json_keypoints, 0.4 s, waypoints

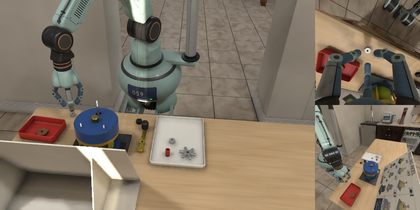R 403 -167 55, 0 0 -100, -4 100 0, 36, tips 0 -26 147, 22 13 146, -22 13 146. Base. Camera 1197 334 661, -80 -18 -57, -22 98 0
{"arm": {"points": [403.9, -166.7, 175.2, 404.5, -194.7, 55.2, 402.4, -138.9, 55.1], "thumb": [0.0, -25.8, 146.6], "index": [22.5, 13.1, 146.1], "middle": [-22.3, 13.3, 146.3]}, "base": [0.0, 0.0, 0.000]}

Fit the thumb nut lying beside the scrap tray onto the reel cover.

{"arm": {"points": [404.5, -166.2, 134.1, 405.2, -194.3, 14.2, 403.2, -138.6, 14.0], "thumb": [0.0, -25.7, 146.6], "index": [22.4, 13.0, 146.2], "middle": [-22.2, 13.2, 146.3]}}
